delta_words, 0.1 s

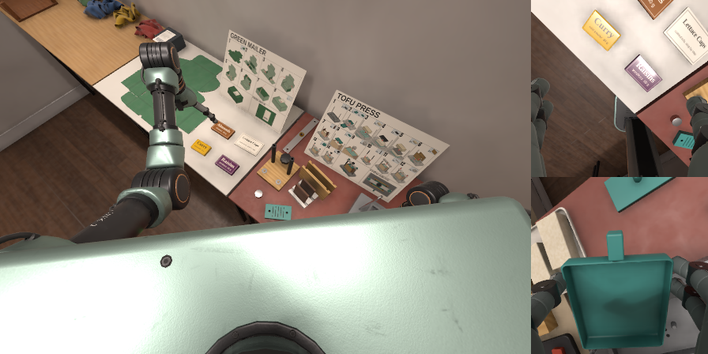R 385 708 68, -13 92 -38, -44 29 85, 96, tips 0 -59 145, 12 55 147, -12 55 147. L -254 567 452, 0 100 0, 99 0 11, 126, tips 0 75 145, 12 -74 147, -12 -74 147. Base. Camera 832, 0 92 39, 100 0 0

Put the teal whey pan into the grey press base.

R left 17 down 5 near 36 tipaway 4 ccw 11 tipright 5 close 15t500510500i500492501m500492501 L near 1 tipaway 0 B500500500
